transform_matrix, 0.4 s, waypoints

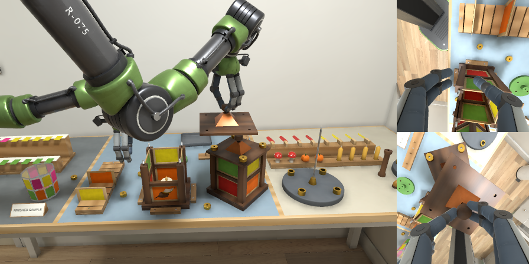R 586 -207 359, -1 -5 -100, -20 -98 6, 16, tips 0 -17 144, 12 16 146, -12 17 146. L 397 39 203, -6 -6 -100, 77 63 -8, 38, tips 0 28 145, 12 -27 146, -12 -27 147. Base. Camera -35 -636 624, 69 59 -42, 64 -77 -4
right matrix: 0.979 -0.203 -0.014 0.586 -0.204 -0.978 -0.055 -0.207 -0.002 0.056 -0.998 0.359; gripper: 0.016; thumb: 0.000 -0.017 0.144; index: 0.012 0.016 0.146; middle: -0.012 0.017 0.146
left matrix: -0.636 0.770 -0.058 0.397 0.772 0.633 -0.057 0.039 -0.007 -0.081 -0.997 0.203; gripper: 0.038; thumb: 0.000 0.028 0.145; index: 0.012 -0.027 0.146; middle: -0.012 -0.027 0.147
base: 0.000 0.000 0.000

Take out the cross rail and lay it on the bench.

right matrix: 0.979 -0.203 -0.014 0.586 -0.204 -0.978 -0.054 -0.207 -0.003 0.056 -0.998 0.359; gripper: 0.001; thumb: 0.000 0.006 0.133; index: 0.012 -0.004 0.138; middle: -0.012 -0.004 0.136
left matrix: -0.642 0.764 -0.060 0.457 0.767 0.640 -0.049 -0.044 0.001 -0.078 -0.997 0.194; middle: -0.012 -0.027 0.146
